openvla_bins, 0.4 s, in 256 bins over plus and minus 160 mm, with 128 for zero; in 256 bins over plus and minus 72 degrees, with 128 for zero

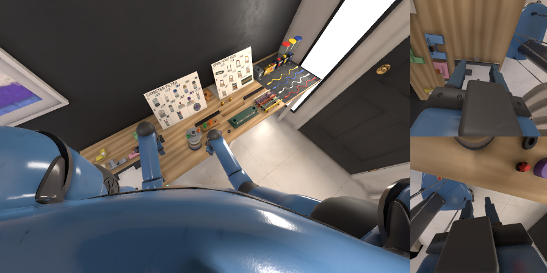R 47 100 917, 0 46 89, 49 -78 40, 30. L -261 73 802, 0 46 89, 52 76 -40, 56. Base. Camera 947, 0 -46 -89

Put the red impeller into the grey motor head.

128 128 128 128 128 128 80 128 128 128 128 128 128 151 168 40 151
